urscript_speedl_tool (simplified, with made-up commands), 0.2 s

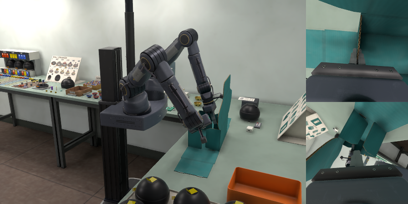R 249 538 1280, 37 47 80, -85 52 8, 0. L 377 629 1565, 33 94 -14, -39 0 -92, 2. Base. Camera 1475, 0 30 95, 100 1 0

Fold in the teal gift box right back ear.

right: speedl(in_tool([-0.038, -0.008, 0.019, -0.23, 0.16, -0.65]), a=5)
right: rq_move(255)
left: speedl(in_tool([0.000, 0.000, 0.000, 0.00, 0.00, 0.00]), a=5)
left: rq_move(255)
set_base([0.000, 0.000, 0.00])
